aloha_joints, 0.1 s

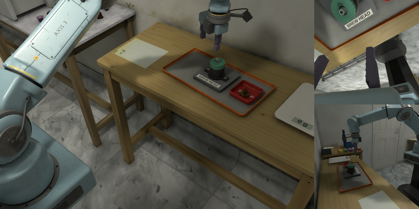R joints -10 62 -52 62 21 89 142, 703 -130 186, 0 1 -100, -41 -91 -1, 71. Torso joints 481. Base. Camera -9 -534 698, 53 50 -68, 65 -76 -6
[-0.175, 1.086, -0.905, 1.090, 0.360, 1.554, 2.471, 0.98, 0.481, 0.000, 0.000, 0.000]

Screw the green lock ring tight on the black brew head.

[-0.198, 1.062, -0.910, 1.154, 0.366, 1.526, 2.461, 0.99, 0.481, 0.000, 0.000, 0.000]
